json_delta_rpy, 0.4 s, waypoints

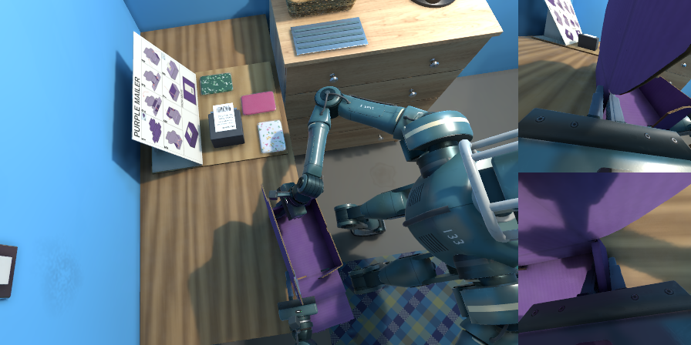R 497 -128 803, 46 9 -88, 19 -98 0, 17. L 496 82 835, 2 -99 -12, -100 -3 1, 7. Base. Camera 546 102 1822, -1 -35 -94, -99 15 -5

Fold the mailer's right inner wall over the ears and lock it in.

{"right": {"position": {"x": 1.8, "y": -1.4, "z": 5.6}, "rotation": {"roll": -0.1, "pitch": -1.5, "yaw": 0.0}, "grip": 0.01}, "left": {"position": {"x": 0.0, "y": 0.8, "z": -1.9}, "rotation": {"roll": 0.2, "pitch": 0.0, "yaw": -1.1}, "grip": 0.05}, "base": {"forward": 0.1, "left": 0.0, "turn_left": 0.0}}
